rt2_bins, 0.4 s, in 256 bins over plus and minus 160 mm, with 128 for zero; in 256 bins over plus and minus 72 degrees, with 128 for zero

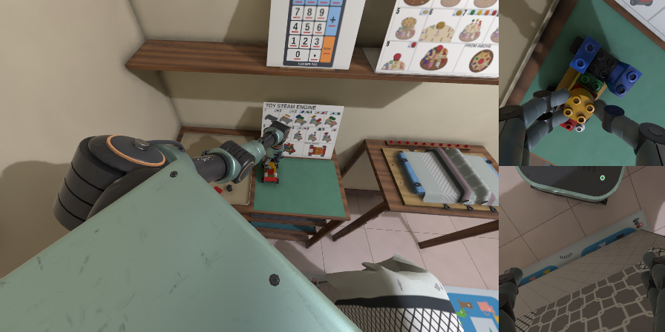R 102 -332 687, 0 0 -100, 97 26 0, 126, tips 0 -75 146, 12 74 147, -12 74 147. L 574 341 902, -3 1 -100, 94 -33 -3, 22, tips 0 19 144, 12 -20 146, -12 -20 146. Base. Head 44 56. Camera 102 49 1685, 40 39 -83, 69 -72 0

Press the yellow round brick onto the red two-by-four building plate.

0 128 128 128 128 128 128 0 128 128 128 128 128 128 128 128 128 128 128 123 128 128 128 241 128 129 129 128 128 128 128 128 128 128 128 128 128 128
